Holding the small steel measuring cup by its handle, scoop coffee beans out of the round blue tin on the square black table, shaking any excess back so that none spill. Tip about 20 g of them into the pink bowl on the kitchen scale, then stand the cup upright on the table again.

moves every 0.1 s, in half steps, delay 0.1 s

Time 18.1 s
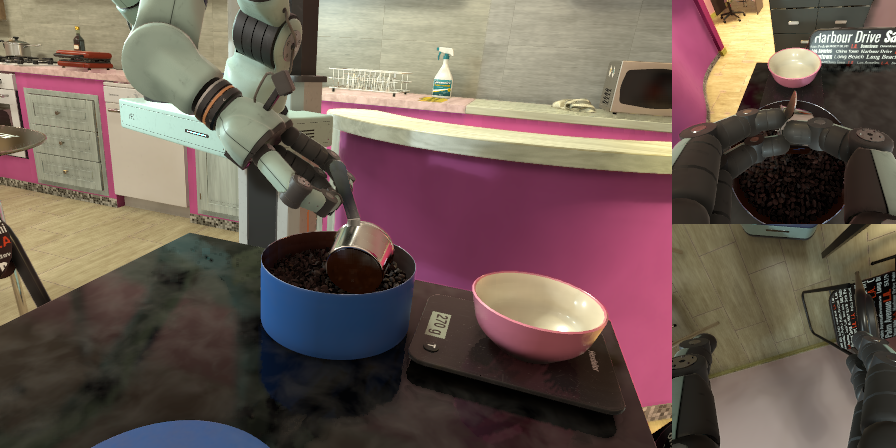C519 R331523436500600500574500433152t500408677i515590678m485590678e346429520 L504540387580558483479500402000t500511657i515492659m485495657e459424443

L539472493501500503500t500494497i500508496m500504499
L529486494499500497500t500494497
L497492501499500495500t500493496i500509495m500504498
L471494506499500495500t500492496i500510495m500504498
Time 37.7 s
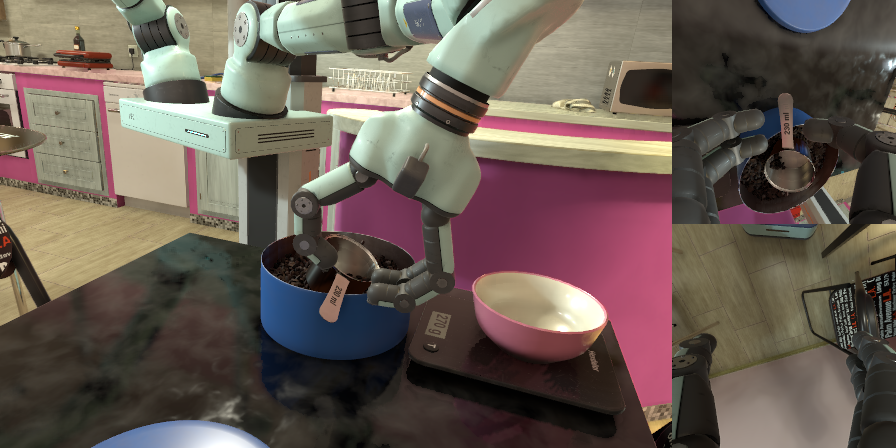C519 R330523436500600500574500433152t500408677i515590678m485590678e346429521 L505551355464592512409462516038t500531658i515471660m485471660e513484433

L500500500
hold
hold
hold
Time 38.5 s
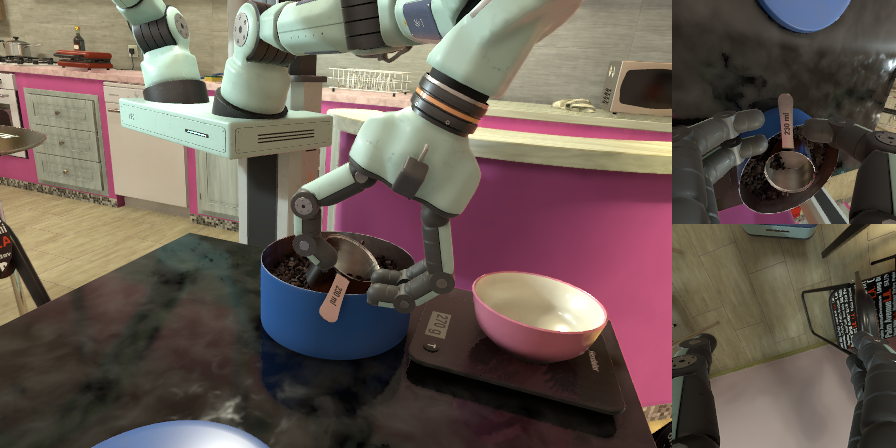C519 R330523436500600500574500433152t500408677i515590678m485590678e346429521 L505551355464592512409462516038t500531658i515471660m485471660e513484433

hold
hold
Lt500499500
L497504501
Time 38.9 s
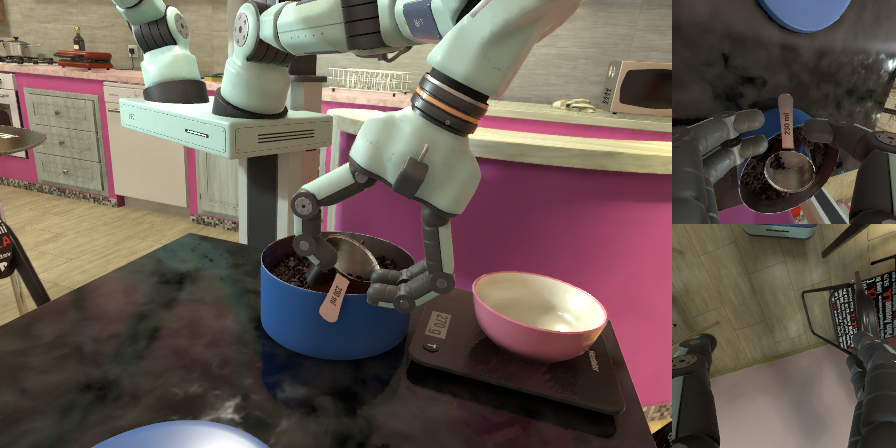C519 R330523436500600500574500433152t500408677i515590678m485590678e346429521 L505551355464592512409462515038t500531658i515471660m485471660e513484433

L496508502t500496499i500503499m500503499
L492518505t500498500i500501500m500501500e505520503
Re500500500 L490526505i500502500m500501500e509528505
Re497494501 L488530504t500494498i500505498m500505498e510530506
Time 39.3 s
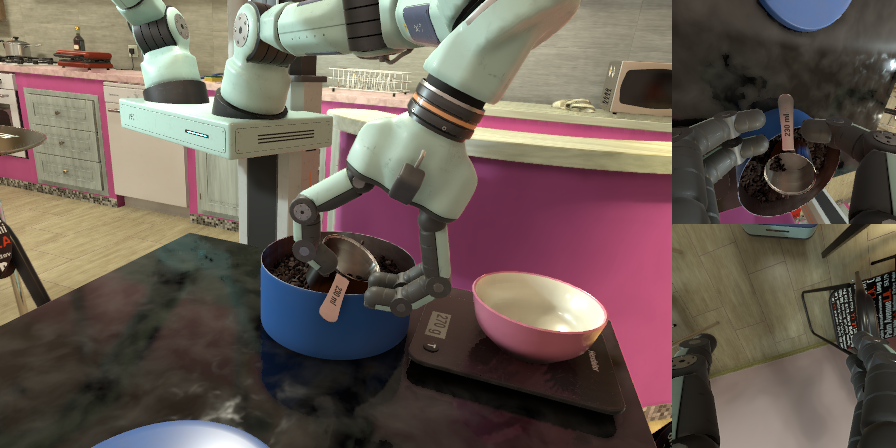C519 R331523436500600500574500433152t500408677i515590678m485590678e346430521 L504553355464592513409462515034t500529658i515472660m485472660e514485434

Re496492500 L488524504500500500500t500499500i500502500m500502500e510522506
L490524505t500497499i500503499m500503499e507526504
L493514500t500502501i500499501m500499501
L499506502
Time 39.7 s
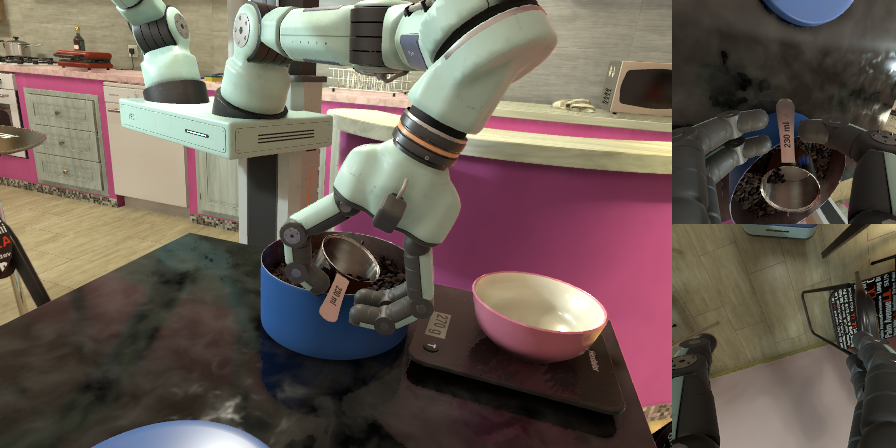C519 R331523436500600500574500433152t500408677i515590678m485590678e346429521 L501558356464592513409462515029t500526657i515475659m485475659e516491435

Lm500499501
hold
Lt500498500i500501500m500501500
Lt500495500i500505500m500505500
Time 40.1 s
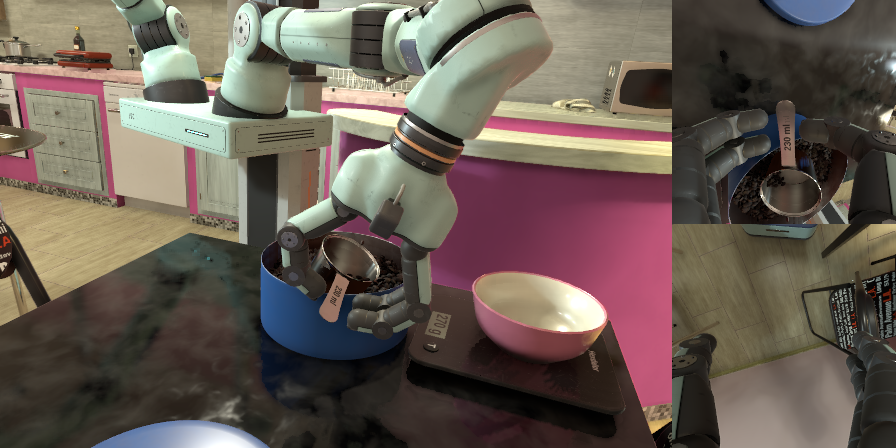C519 R331523436500600500574500433152t500408677i515590678m485590678e346429521 L501559356464592513409462515031t500527658i515474660m485474660e516492435

hold
Lt500496500i500505500m500505500
Li500505500m500505500
Lt500498500i500505500m500505500
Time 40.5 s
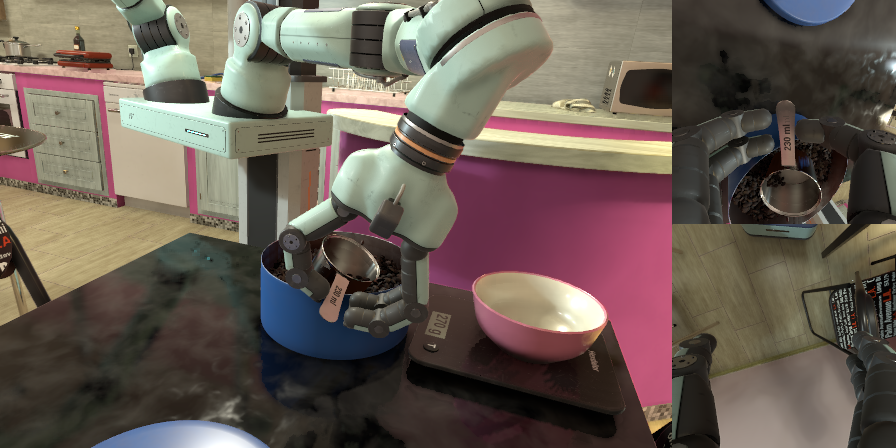C519 R330523436500600500574500433152t500408677i515590678m485590678e346429521 L501559356464592513409462515022t500523658i515479660m485479660e516492435

Lt500497500i500505500m500505500
Lt500497500i500505500m500505500
Lt500501500i500505500m500505500
Lt500500499i500500499m500500499
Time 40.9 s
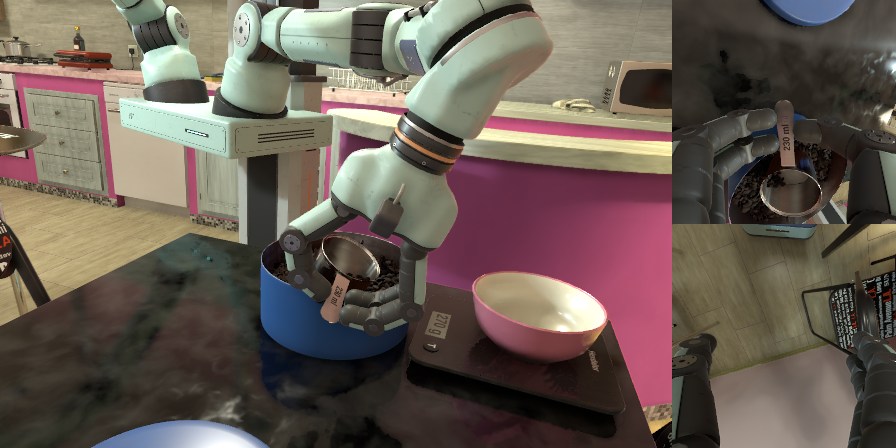C519 R330523436500600500574500433152t500408677i515590678m485590678e346429521 L501559356464592513409462515014t500521659i515484660m485484660e516492435

Lt500497498i500501499m500501499
hold
Lt500496499i500502499m500502499
hold
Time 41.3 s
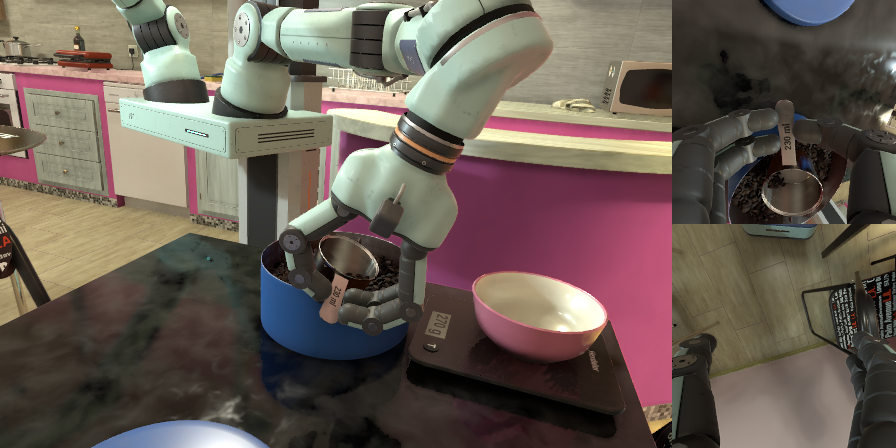C519 R330523436500600500574500433152t500408677i515590678m485590678e346429521 L501559356464592513409462515013t500520658i515485660m485485659e516492435

Lt500498500i500503499
Lm500502500
hold
Lt500497499i500503499
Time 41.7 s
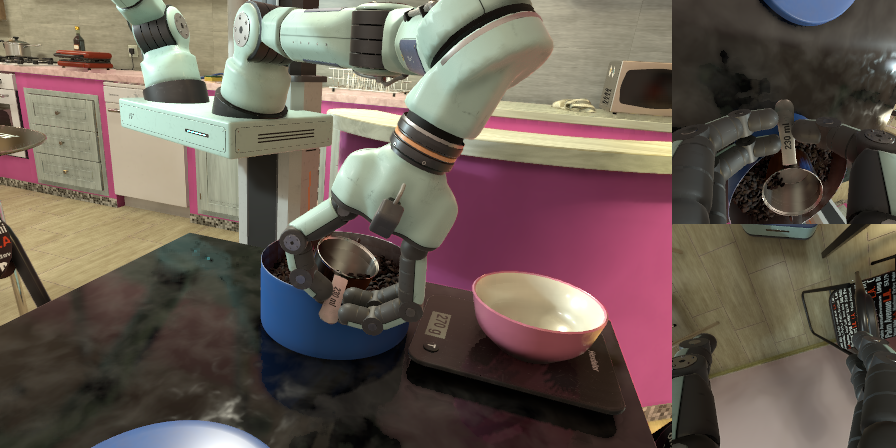C519 R330523436500600500574500433152t500408677i515590678m485590678e346429521 L501559356464592513409462515011t500519658i515485660m485486659e516492435

hold
hold
hold
hold
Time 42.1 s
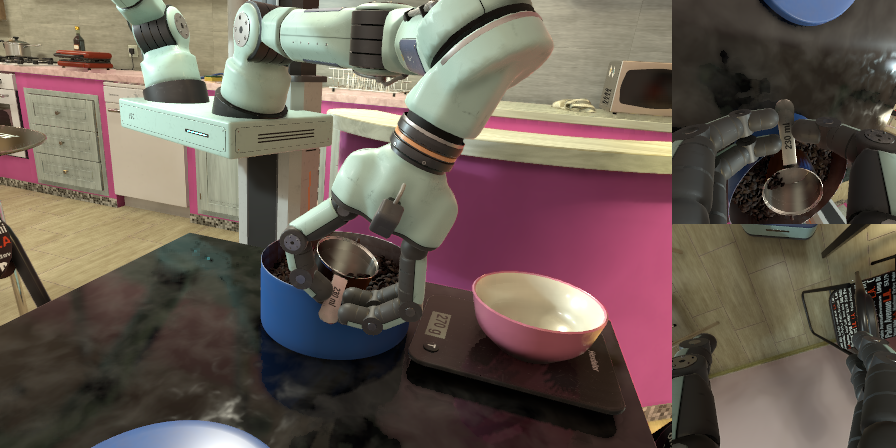C519 R330523436500600500574500433152t500408677i515590678m485590678e346429521 L501559356464592513409462515011t500519658i515485660m485486659e516492435

hold
hold
hold
hold
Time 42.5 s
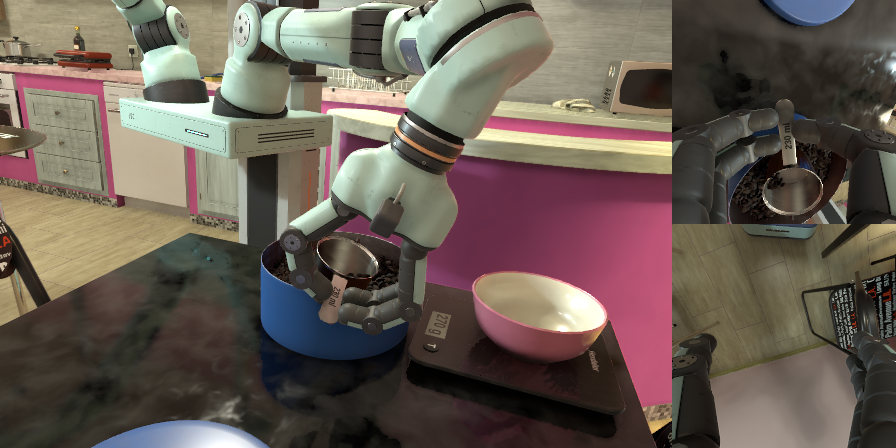C519 R330523436500600500574500433152t500408677i515590678m485590678e346429521 L501559356464592513409462515011t500519658i515485660m485486659e516492435

hold
hold
hold
hold
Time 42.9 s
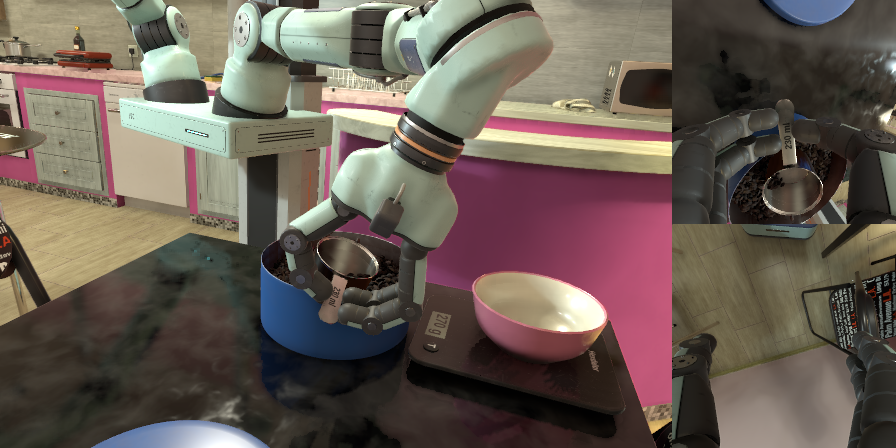C519 R330523436500600500574500433152t500408677i515590678m485590678e346429521 L501559356464592513409462515011t500519658i515485660m485486659e516492435

hold
hold
Lt500497499i500504498
hold
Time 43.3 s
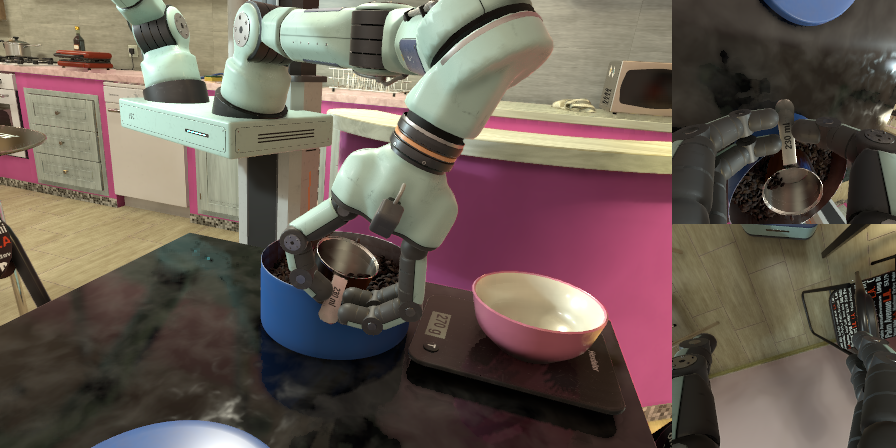C519 R330523436500600500574500433152t500408677i515590678m485590678e346429521 L501559356464592513409462515011t500519658i515485660m485486659e516492435

hold
hold
hold
hold
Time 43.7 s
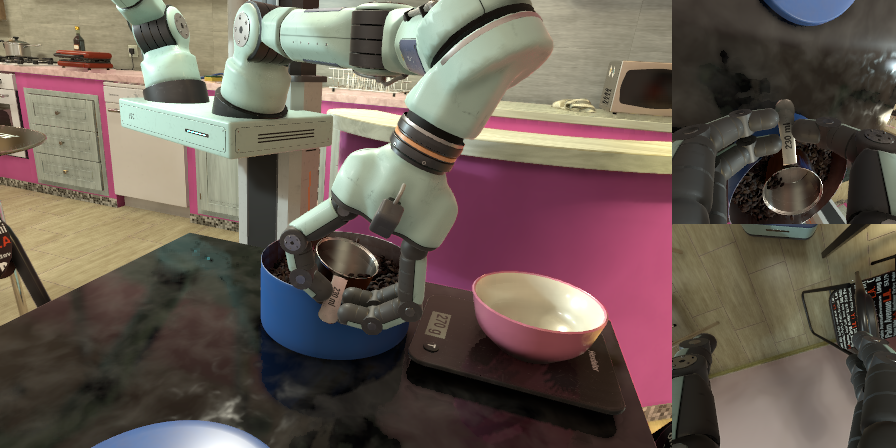C519 R330523436500600500574500433152t500408677i515590678m485590678e346429521 L501559356464592513409462515011t500519659i515486660m485487659e516492435

hold
hold
hold
hold
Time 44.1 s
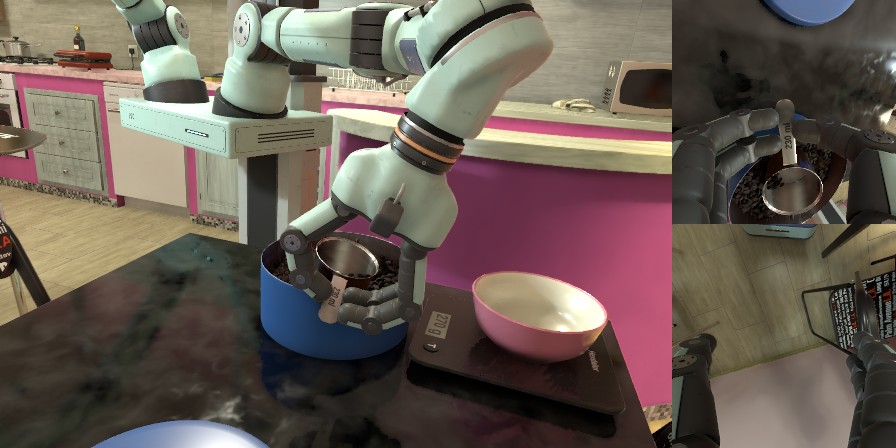C519 R330523436500600500574500433152t500408677i515590678m485590678e346429521 L501559356464592513409462515011t500519659i515486660m485487659e516492435

hold
hold
hold
hold
